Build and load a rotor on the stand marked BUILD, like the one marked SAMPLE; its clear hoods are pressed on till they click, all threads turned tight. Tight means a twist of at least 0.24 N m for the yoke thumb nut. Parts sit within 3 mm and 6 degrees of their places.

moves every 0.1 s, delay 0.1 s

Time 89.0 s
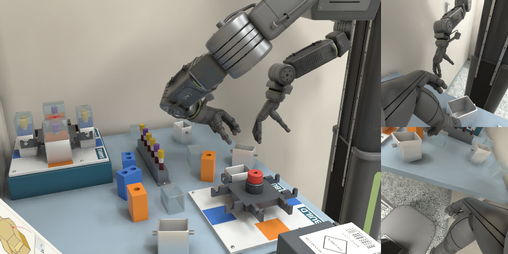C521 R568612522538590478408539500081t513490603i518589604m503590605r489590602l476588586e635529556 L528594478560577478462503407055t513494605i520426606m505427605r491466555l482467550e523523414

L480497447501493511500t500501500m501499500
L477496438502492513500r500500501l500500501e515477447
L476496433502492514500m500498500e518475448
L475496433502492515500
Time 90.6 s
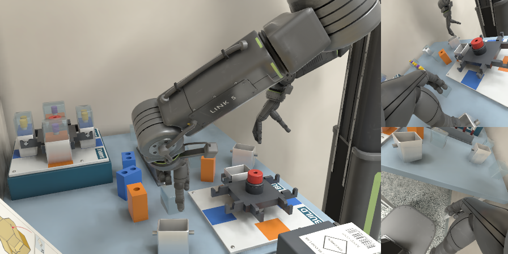C521 R568612522538590478408539500081t513490603i518589604m503590605r489590602l476588586e635529556 L494592394506600500499500400056t513495605i520426606m505426605r492466556l482467551e547505373

L493511481500497506500
L497509492
L499505498499499502500
hold
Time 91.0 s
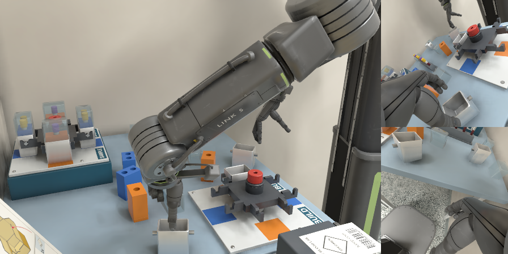C521 R568612522538590478408539500081t513490603i518589604m503590605r489590602l476588586e635529556 L492595389501600500501500400056t513495605i520426606m505426605r492466556l482467551e547507375

hold
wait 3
L501499502
L501498503
hold
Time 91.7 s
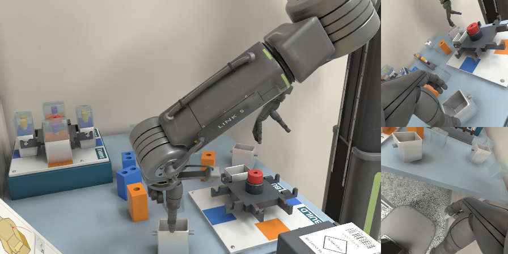C521 R568612522538590478408539500081t513490603i518589604m503590605r489590602l476588586e635529556 L492595389500600500502500400056t513495605i520426606m505426605r492466556l482467551e547507374

hold
hold
L501505502t500498500i500502500m500502500
L501511502501501500500t500497500i500501500l500500499
